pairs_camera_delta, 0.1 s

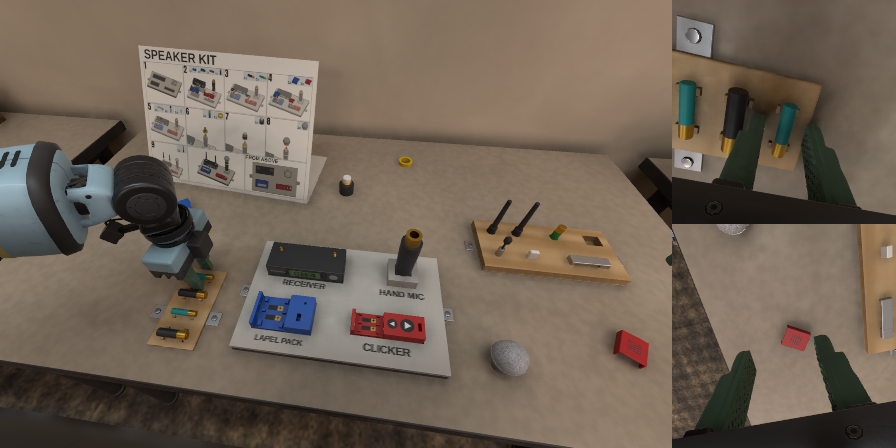R 394 60 308, 0 66 75, 12 -75 65, 48. L -252 93 535, 0 66 75, 12 -74 66, 30. Base. Camera 483, 0 -66 -75

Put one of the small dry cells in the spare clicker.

R: position x=+0 y=+0 z=+0 | L: position x=+0 y=+0 z=+0 grip=-30 | base forward=+0 left=+0 turn_left=+0.0
